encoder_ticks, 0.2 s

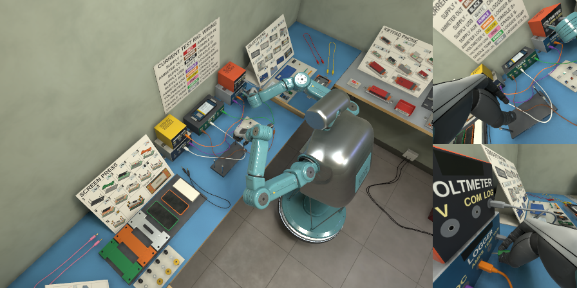R joints 123 0 -110 69 -118 99 -10, 726 -87 41, 64 0 -77, 0 -100 0, 0, tips 7 37 124, 17 54 126, 7 45 63. L joints 152 72 -83 123 -83 99 -125, 470 310 224, 0 -3 -100, -100 -7 0, 11, tips 15 -28 124, 15 -65 126, 6 -43 74. Torso joints 89. Base. Camera 56 1002 1474, 34 -41 -85, -77 -63 -1
3450,2053,799,2828,703,3180,1930,0,7,37,124,17,54,126,7,45,63,3783,2870,1104,3442,1098,3176,625,11,15,-28,124,15,-65,126,6,-43,74,89,0,0,2048

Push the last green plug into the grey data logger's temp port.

3452,2061,801,2854,706,3189,1943,0,16,49,121,19,39,121,7,45,63,3782,2870,1104,3443,1098,3176,625,11,16,-28,124,15,-66,125,6,-44,74,89,0,0,2048
